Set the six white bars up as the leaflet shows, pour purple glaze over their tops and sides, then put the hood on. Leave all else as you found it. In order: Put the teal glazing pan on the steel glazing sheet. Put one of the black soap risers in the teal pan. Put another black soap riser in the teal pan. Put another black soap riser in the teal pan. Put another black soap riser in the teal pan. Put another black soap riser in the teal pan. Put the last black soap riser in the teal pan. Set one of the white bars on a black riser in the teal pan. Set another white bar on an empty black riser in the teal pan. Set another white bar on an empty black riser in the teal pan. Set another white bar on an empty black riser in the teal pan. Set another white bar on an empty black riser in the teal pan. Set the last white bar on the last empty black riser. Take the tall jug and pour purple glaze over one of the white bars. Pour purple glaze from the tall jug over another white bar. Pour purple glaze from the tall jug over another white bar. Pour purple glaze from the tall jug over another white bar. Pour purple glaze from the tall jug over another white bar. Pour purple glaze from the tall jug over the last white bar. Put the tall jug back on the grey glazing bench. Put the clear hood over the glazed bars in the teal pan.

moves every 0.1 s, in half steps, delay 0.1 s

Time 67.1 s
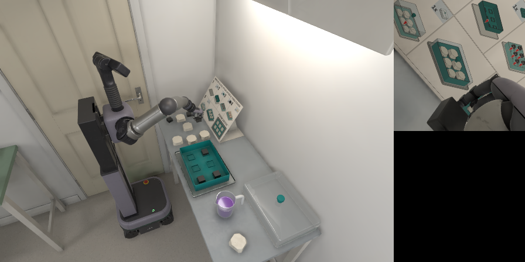C543 R496746551500600500594500534021t513516604i512561605m505537553r492535548e458665481

R524498365
R524498365r500501499
R524500365
R524500365
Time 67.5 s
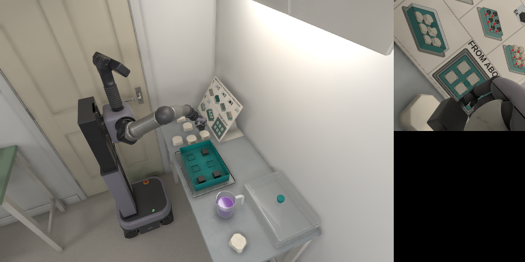C543 R501746528500600500594500534021t513516604i512561605m505537553r492536547e457664461

R523500367
R523500367e459530385
R525500366
R525504366
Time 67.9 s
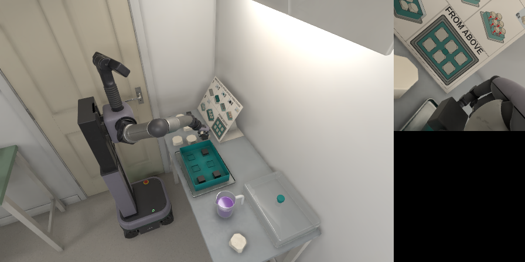C543 R506746505500600500594500534021t513516604i512561605m505537553r492536547e451666441

R525510366
R524520369
R521538377
R520554389
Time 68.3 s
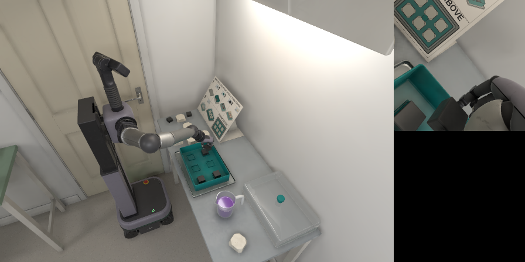C543 R510748483500600500594500534021t513516604i512561605m505537553r492536547e443674425

R514566418e485556463
R509566449e497544479
R504548476
R500526491500502500500
